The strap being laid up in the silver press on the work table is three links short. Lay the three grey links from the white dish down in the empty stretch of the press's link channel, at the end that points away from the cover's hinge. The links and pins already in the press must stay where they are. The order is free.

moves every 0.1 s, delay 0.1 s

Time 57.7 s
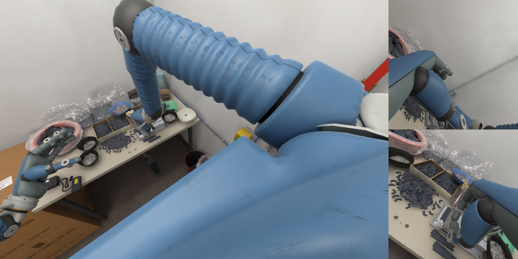C550 R416692402494600505429492570000t530562676i533589679m511571607r482567596e472529341 L366634332574487566567503425154t526517696i537333699m507332700r478331694e345548235

R478521495
R482519496m500500498r500501498
R489517496
R495510498
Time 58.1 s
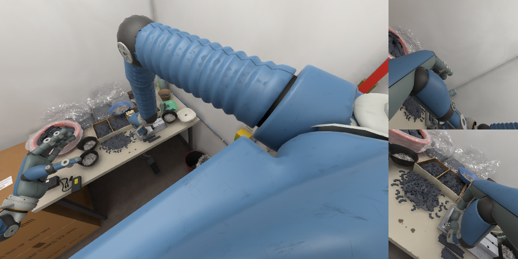C550 R410698401495600505429493570000t530562676i533589679m511571605r482568593e471535341 L366634333574487566567503425154t526517696i537333699m507332700r478331694e345548235

hold
hold
hold
R502499499
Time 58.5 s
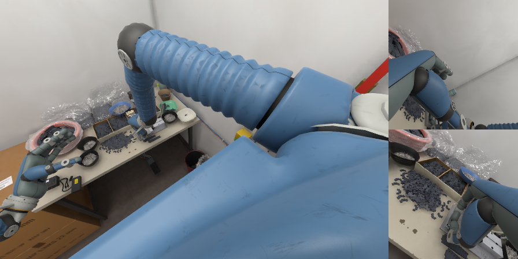C550 R409700400494600506429492570000t530562676i533589679m511571605r482568593e471538340 L366634332574487566567503425154t526517696i537333699m507332700r478331694e345548235

R502500498
hold
R502501499
hold
R501500500
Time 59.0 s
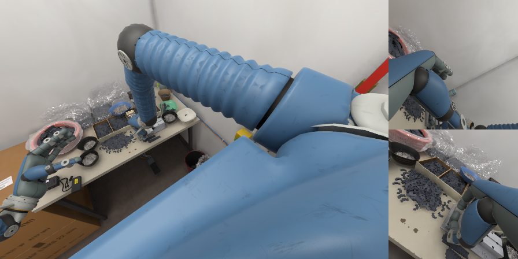C550 R409701400494600506429492570000t530562676i533589679m511571605r482568593e470539340 L366634332574487566567503425154t526517696i537333699m507332700r478331694e345548235

hold
R501499499
hold
hold
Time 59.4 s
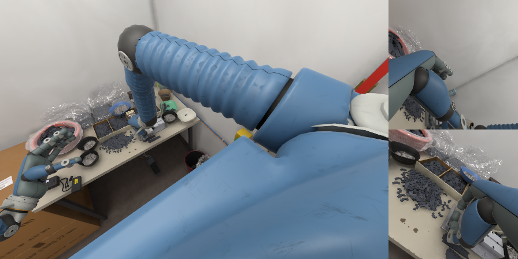C550 R409701400494600506429492570000t530562676i533589679m511571605r482568593e470539340 L366634333574487566567503425154t526517696i537333699m507332700r478331694e345548235

hold
hold
hold
hold
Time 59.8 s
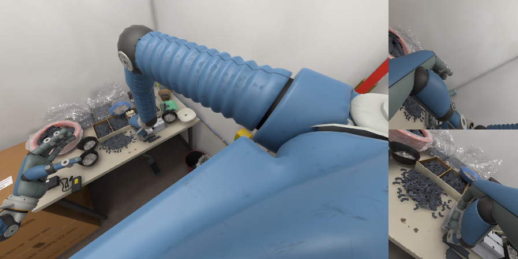C550 R409701400494600506429492570000t530562676i533589679m511571605r482568593e470539340 L366634333574487566567503425154t526517696i537333699m507332700r478331694e345548236

hold
hold
hold
hold
